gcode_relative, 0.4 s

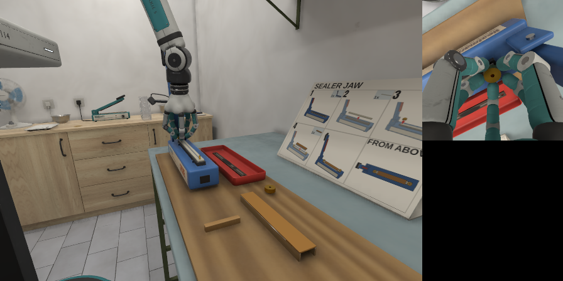R 533 105 104, -2 20 -98, 96 27 3, 27, tips 0 -22 145, 21 -7 146, 14 17 145, -12 17 145, -19 -6 145. Camera 473 -615 266, 22 94 -25, 97 -24 -4

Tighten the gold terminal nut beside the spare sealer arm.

G91 G1 X0.6 Y0.1 Z0.0 A-2.5 B-8.6 C43.9 S28.9
